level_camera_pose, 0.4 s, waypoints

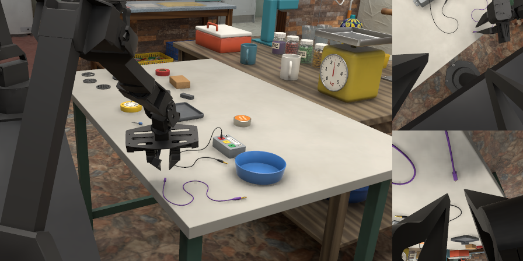R -56 452 888, 3 87 49, -99 7 -7, 18. L -180 200 1052, 40 88 -27, -39 -10 -91, 66. Camera 494, 1 38 92, 100 -3 0
R486613472503587549401507493018 L455550513540588473461490409066

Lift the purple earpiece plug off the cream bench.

R485619471508588548400507503018
